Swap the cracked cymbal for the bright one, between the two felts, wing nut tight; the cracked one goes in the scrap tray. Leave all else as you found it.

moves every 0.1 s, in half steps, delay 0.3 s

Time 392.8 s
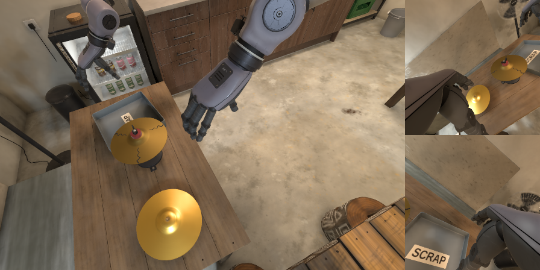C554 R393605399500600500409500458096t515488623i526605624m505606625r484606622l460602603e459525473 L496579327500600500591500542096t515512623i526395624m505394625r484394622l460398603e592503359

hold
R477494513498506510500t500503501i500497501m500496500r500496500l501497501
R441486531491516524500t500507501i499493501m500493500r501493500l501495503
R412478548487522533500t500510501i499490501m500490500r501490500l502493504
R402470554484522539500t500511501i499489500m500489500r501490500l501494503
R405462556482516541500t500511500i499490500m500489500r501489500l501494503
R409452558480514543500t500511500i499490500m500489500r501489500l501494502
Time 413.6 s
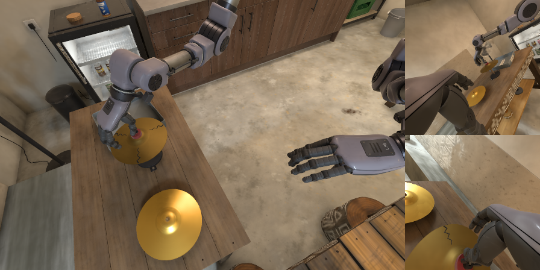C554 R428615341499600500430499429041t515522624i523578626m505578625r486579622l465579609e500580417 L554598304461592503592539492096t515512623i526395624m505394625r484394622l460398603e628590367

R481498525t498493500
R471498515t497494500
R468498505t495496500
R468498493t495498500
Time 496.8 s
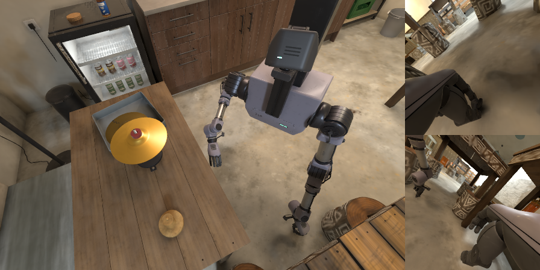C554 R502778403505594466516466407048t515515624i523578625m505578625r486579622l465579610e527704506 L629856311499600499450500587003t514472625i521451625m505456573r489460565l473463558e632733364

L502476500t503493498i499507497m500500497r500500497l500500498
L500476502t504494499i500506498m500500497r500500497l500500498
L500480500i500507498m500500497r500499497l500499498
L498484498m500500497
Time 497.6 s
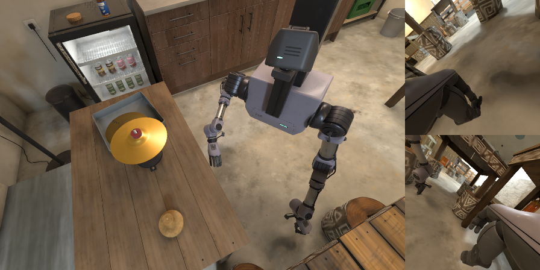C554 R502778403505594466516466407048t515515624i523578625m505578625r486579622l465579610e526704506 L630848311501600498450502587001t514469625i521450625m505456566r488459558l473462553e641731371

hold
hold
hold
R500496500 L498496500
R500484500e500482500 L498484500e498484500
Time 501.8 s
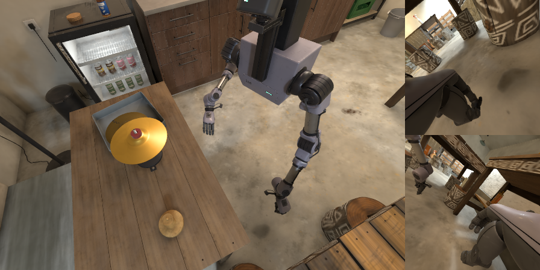C554 R493760455498594466496466406048t515515624i523578625m505578625r486579622l465579610e539686550 L598831338500600498470502595001t514469625i521451625m505455565r488458558l472461552e623714394

R500470500e500468500 L498470500e498468500
R500464500e500464500 L498462502e500464500
R500456500e500458502 L500456502e504458502
R500450500e498454504 L502450500e508456504
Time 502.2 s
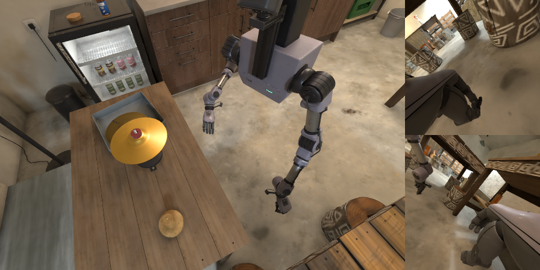C554 R494755455498594466496466406048t515515624i523578625m505578625r486579622l465579610e539681550 L599826337500600498470502595001t514469625i521451625m505455565r488458558l472461552e622708394

R500448500e498450506 L502448498e512454505
R500454500e500456502 L500454500e504456502
R500456500e500456500 L500456500e500456500
R500456500e500456500 L500456500e500456500
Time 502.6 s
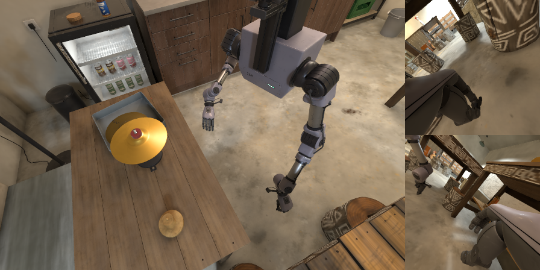C554 R493746455498594466496466406048t515515624i523578625m505578625r486579622l465579610e539671551 L598816337500600498470502595001t514469625i521451625m505455565r488458558l472461552e624699395

R500456500e500456500 L500456500e500456500
R500456500e500456500 L500456500e500456500
R500456500e500458500 L500458500e500458500
R500458500e500458500 L500458500e500458500
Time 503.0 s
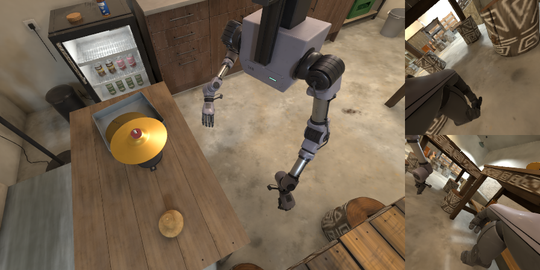C554 R493736455498594466496466406048t515515624i523578625m505578625r486579622l465579610e539662551 L598807337500600498470502595001t514469625i521451625m505455565r488458558l472461552e624690395

R500462500e500460498 L500462500e496460498
R500460500e500460498 L500458500e498458500
R500456498e500458498 L500456500e498456500
R500456500e500456500 L500456500e500456500
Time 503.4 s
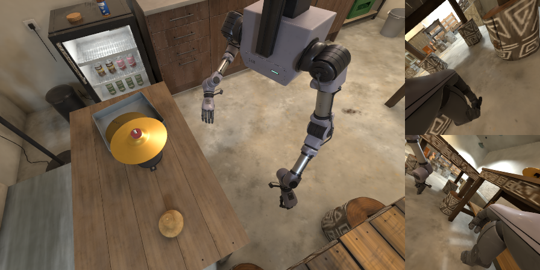C554 R494727455498594466496466406048t515515624i523578625m505578625r486579622l465579610e539653551 L598798337500600498470502595001t514469625i521451625m505455565r488458558l472461552e624681395

R500458500e500456500 L500458500e498458500
R500456500e500456502 L500456500e502458500
R500456500e500456500 L500456500e502456500
R500458500e500458500 L500458500e500458500
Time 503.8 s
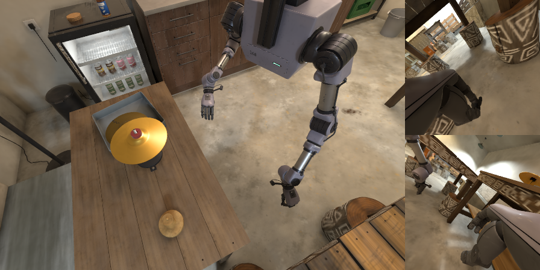C554 R494718455498594466496466406048t515515624i523578625m505578625r486579622l465579610e539644551 L598788337500600498470502595001t514469625i521451625m505455565r488458558l472461552e624672395

R500460500e500460500 L500460500e498458500
R500458500e500458500 L500458500e498458500
R500456500e500456500 L500456500e502456500
R500456500e500456500 L500456500e500456500
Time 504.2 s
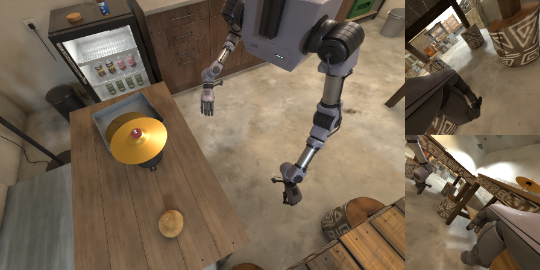C554 R494709455498594466496466406048t515515624i523578625m505578625r486579622l465579610e539635551 L598780337500600498470502595001t514469625i521451625m505455565r488458558l472461552e624663395

R500456500e500456498 L500458500e498456500
R500456500e500456500 L500456500e500456500
R500460500e500458498 L500458500e500458500
R500456500e500456500 L500456500e500456500
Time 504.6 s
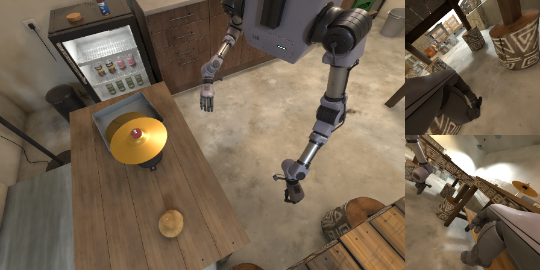C554 R494700455498594466496466406048t515515624i523578625m505578625r486579622l465579610e539626551 L599770337500600498470502595001t514469625i521451625m505455565r488458558l472461552e624654395

R500456500e500456500 L500456500e500456500
R500456500e500456500 L500456500e500456500
R500456500e500456500 L500456500e500456500
R500458500e500458498 L500460500e498458500
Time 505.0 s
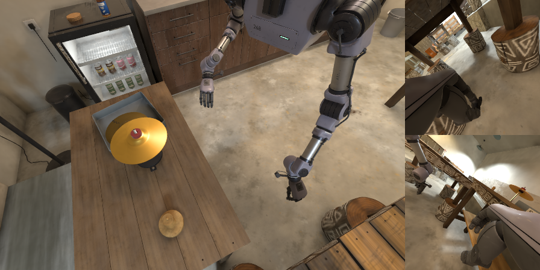C554 R494691455498594466496466406048t515515624i523578625m505578625r486579622l465579610e539617551 L598761337500600498470502595001t514469625i521451625m505455565r488458558l472461552e624644395

R500456500e500458500 L500456500e500458500
R500456500e500456500 L500454500e502456500
R500458500e500458500 L500458500e500458500
R500458500e500458500 L500458500e498458500
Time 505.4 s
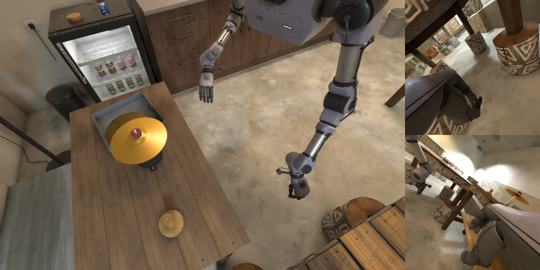C554 R494680455498594466496466406048t515515624i523578625m505578625r486579622l465579610e539607551 L598751337500600498470502595001t514469625i521451625m505455565r488458558l472461552e624635395

R500460500e500460498 L500460500e498458498
R500456500e500456500 L500456500e500456500
R500456500e500458500 L500456500e500458500
R500460500e500460498 L500460500e496458498
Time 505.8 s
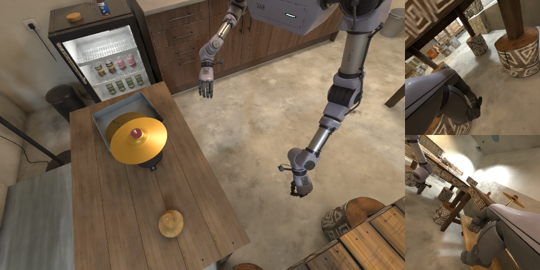C554 R494673455498594466496466406048t515515624i523578625m505578625r486579622l465579610e539598551 L598743337500600498470502595001t514469625i521451625m505455565r488458558l472461552e624626395

R500466500e502462494 L500466500e488458495
R500474500e502470494 L500474500e486466493
R500480500e500478498 L500480498e492476496
R500488500e500488500 L500488500e500488500
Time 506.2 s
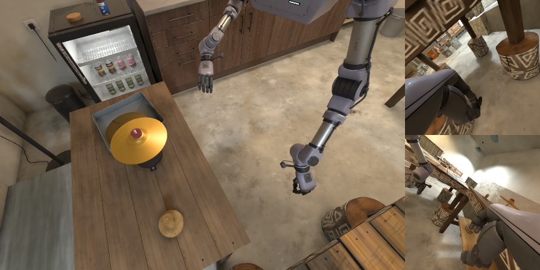C554 R494664455498594466496466406048t515515624i523578625m505578625r486579622l465579610e539590550 L599735337500600498470502595001t514469625i521451625m505455565r488458558l472461552e623617394

Le502496502
hold
hold
L484484497498502504500
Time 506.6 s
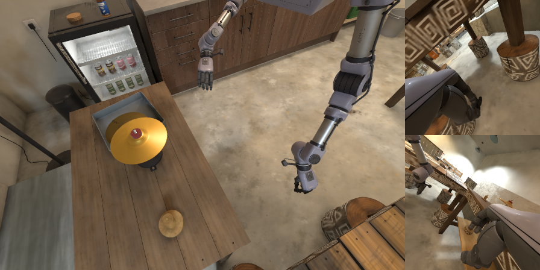C554 R494661455498594466496466406048t515515624i523578625m505578625r486579622l465579610e539587550 L598731337500600498470502595001t514469625i521451625m505455565r488458558l472461552e622614394

L466466493494504508500
L448448488490504510500
L435436485487506513500
L425426485485506515500t502491498i499509496r500500499
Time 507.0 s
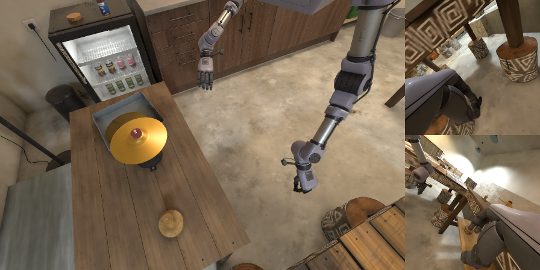C554 R494660455498594466496466406048t515515624i523578625m505578625r486579622l465579610e539587550 L595728336498600496471503596001t513469625i521451625m505455565r488458558l472461552e624614395

L427422487487508515500t503489498i499511495m500500499
L428420489489508516500t503488497i499512494m500500498r500500498l500499499
L428418489489508516500t503486497i499513494
L430418489489506514500t503485496i499514493r500499499
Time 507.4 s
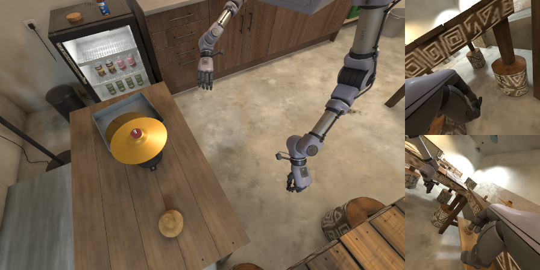C554 R493660455498594466496466406048t515515624i523578625m505578625r486579622l465579610e539587550 L580713333488598487474509596001t513469625i521451625m505455565r488458558l472461552e628613401

L428418489491506514500t503484495
L430418489491506512500m500500499
L431416487492508510500t504488497i499512495
L429418485494508508500t504493499i499508497
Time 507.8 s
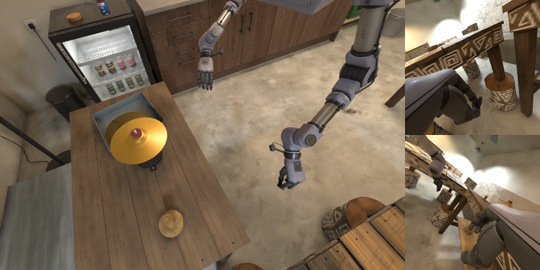C554 R493660455498594466496466406048t515515624i523578625m505578625r486579622l465579610e539587550 L565696330477596481478514597000t513468625i521451625m505455563r488457556l472460551e630612404

L427420485496506506500i500507497m500500501
L423418483498506504500t503493499
L425420485498508500500m500500502r500501501l500501501
L425422485500508498500t501493498
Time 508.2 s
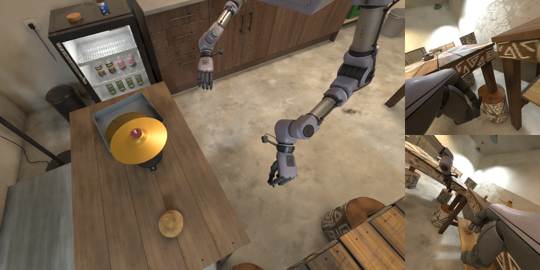C554 R494660455498594466496466406048t515515624i523578625m505578625r486579622l465579610e539587550 L550678327471593478482517597001t514469625i521451625m505455563r488457556l472460551e627613404

L423424485500506498500i499508497
L417424482502506496500
L415428484504508492500
L413434484506508490500
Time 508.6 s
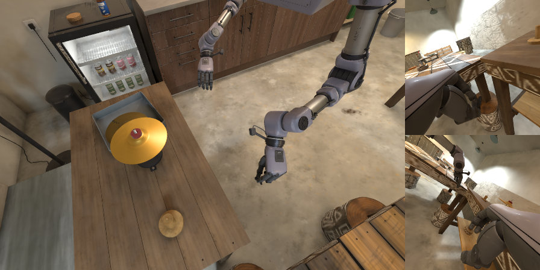C554 R494660455498594466496466406048t515515624i523578625m505578625r486579622l465579610e539587550 L532660323471593479488518598001t514469625i521450625m505455565r488458557l472461552e617616401

L407438484507508488500
L401450482509508486500
L395460481511508484500
L393476481511508482500
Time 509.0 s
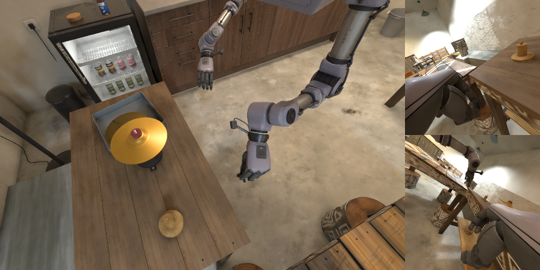C554 R494660455498594466496466406048t515515624i523578625m505578625r486579622l465579610e539587550 L516648320476596484493515599001t514469625i521451625m505455565r488458557l472461552e597617395

L391490483511508480500t502491498i499509496
L393506485509508480500t502490497i499511495m500500499
L402516490509508482500t503488497i499512495r500499499l500499499
L416528492507508484500t503487496i499513494
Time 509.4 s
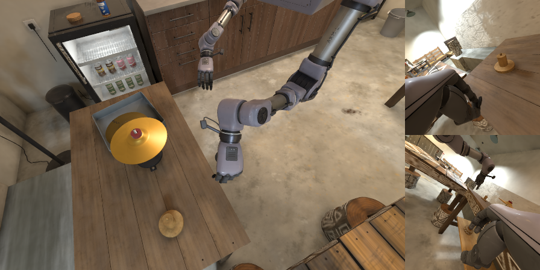C554 R493660455498594466496466406048t515515624i523578625m505578625r486579622l465579610e539587550 L491643316490599494501506600001t514469625i521451625m505455565r488458557l472461552e570611387

L436536495505506488500t503485496i499514493m500500499
L464542498i499515493
L490542500t504485496i499514494
L502536500
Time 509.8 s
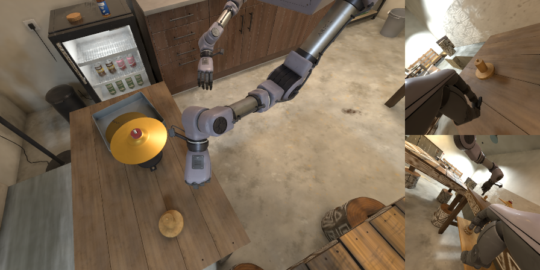C554 R493660454498594466496466406048t515515624i523578625m505578625r486579622l465579610e539587550 L476648314500600499507501600000t513469625i520452625m505455564r488457556l472460551e552599379

L502524500i499514493
L500512500
hold
hold
